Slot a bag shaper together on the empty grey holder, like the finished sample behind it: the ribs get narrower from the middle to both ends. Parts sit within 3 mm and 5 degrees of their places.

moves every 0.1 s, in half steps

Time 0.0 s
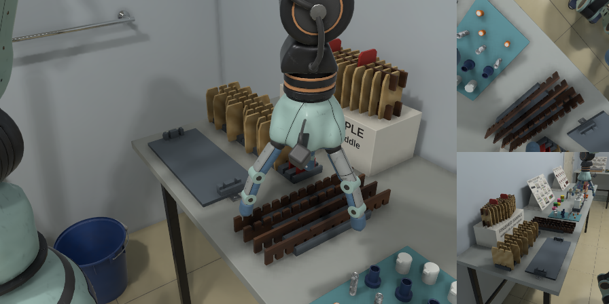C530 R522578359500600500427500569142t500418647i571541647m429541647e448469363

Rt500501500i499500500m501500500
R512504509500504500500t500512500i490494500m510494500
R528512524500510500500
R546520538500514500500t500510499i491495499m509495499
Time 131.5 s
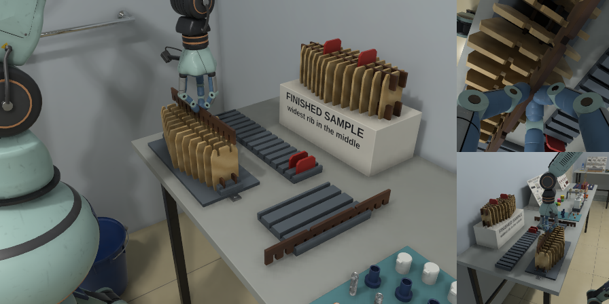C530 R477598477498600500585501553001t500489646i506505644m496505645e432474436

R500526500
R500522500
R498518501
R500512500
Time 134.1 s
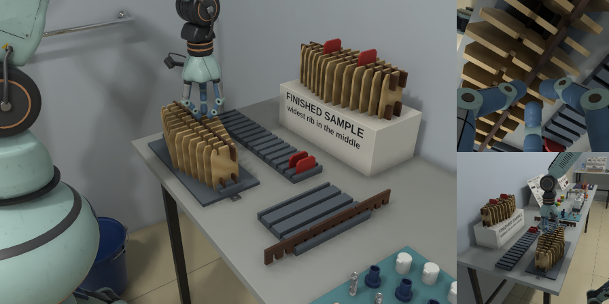C530 R479601475497600501583502556016t500484646i514508646m486508646e434475435

R563498434500464500500
R566500431500462500500
R566500431499462498500
R565500430499462498500
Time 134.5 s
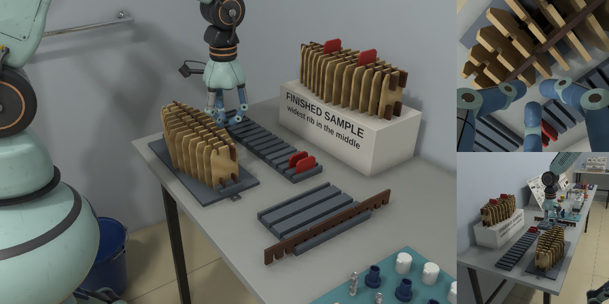C530 R494599459497600500562501578016t500484646i514508646m486508646e440476431

R565500430499462498500
R566500431499462498500
R566502431499462498500
R565502430500462497500
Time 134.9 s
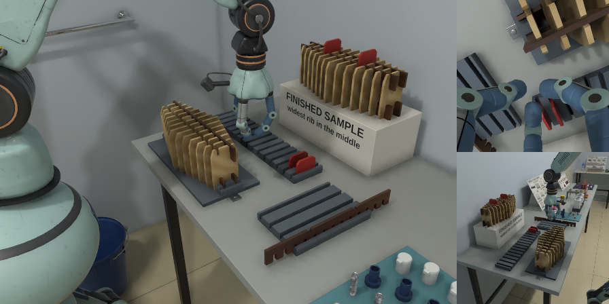C530 R508599443498600500537501593016t500484646i514508646m486508646e448479426

R565500430500462497500
R565500430499462498500
R568500430499462498500
R566502431499462498500
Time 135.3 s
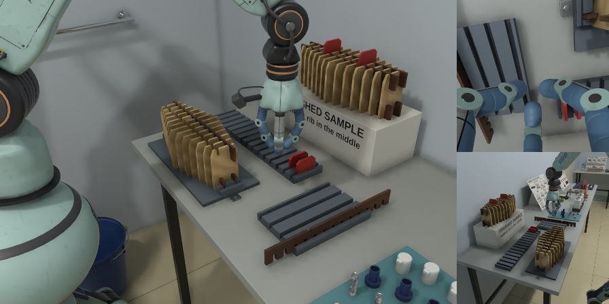C530 R523599428499600500509500600016t500484646i514508646m486508646e456483420

R563506434499462498500
R558514437500462497500
R553526444502462499500
R548538450499462498500
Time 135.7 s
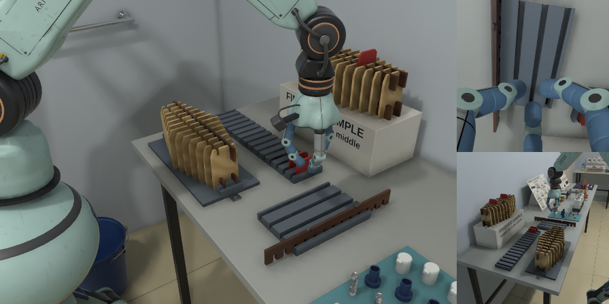C530 R536603414499600500480500598016t500484646i514508646m486508646e465490414

R542552456499462498500
R534564465500462497500
R526566471500466497500
R516556481500474497500
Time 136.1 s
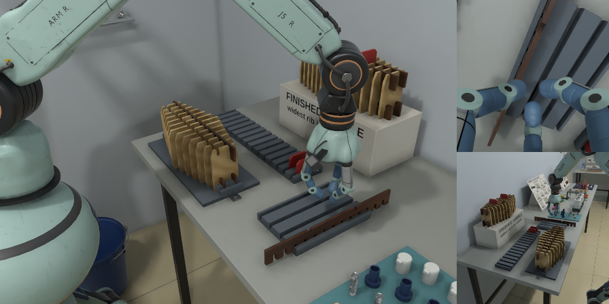C530 R543616406500600500454500589016t500484646i514508646m486508646e474500410

R508538491500484497500
R505516496
hold
hold
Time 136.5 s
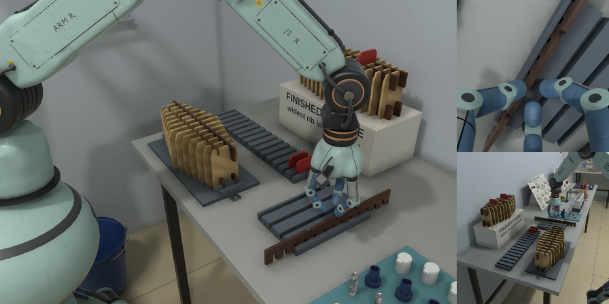C530 R545620404501600500448500585016t500484646i514508646m486508646e477504410

hold
R498514501
R500528500
R500530500
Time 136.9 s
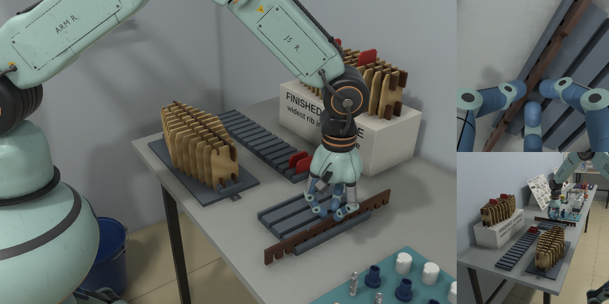C530 R545624404501600500448500585016t500484646i514508646m486508646e478505410

R500526500
R500516500501500502500
R500506500
hold
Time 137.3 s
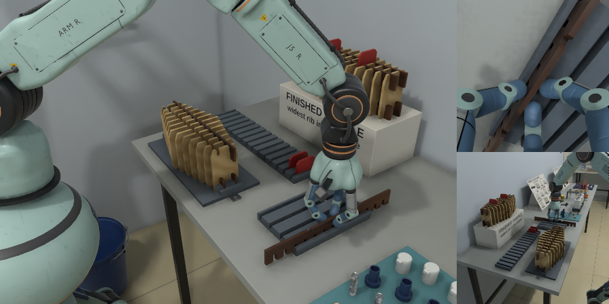C530 R545627404500600501448499585016t500484646i514508646m486508646e479507409

hold
Rt500504500i496498500m504498500
hold
Rt500504500i496498500m504498500
Rt500499500i495497500m504497500
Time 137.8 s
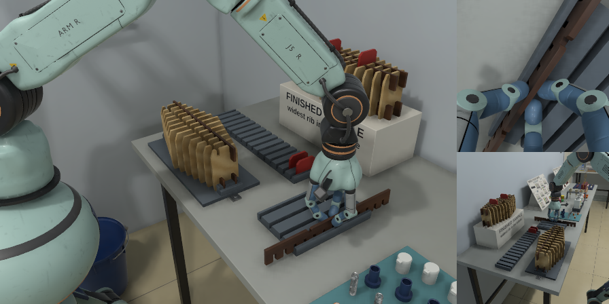C530 R545627404500600501448500585010t500487647i511507647m489507647e479507409

Ri500499500m504497500
Ri501500500m505497500
Rm505497500
Rt500505498i493496497m506496496
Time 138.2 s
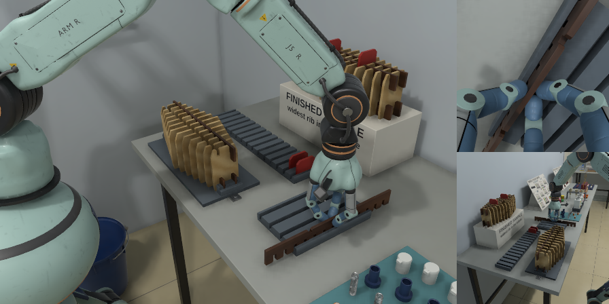C530 R545627404500600501448500585008t500485647i511506647m493505648e479507409

Rt500515492i480489487m517489486
Rt500524486i471483477m526484476
R500494500t500525484i471483475m527483474
R500468500
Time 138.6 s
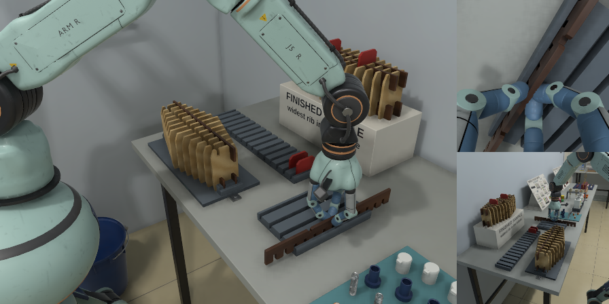C530 R545627404500600501448500585001t500488646i506504645m496504645e479507409

R498438501
R488420511500510500500
R477418522500520500500
R465422533498528501500
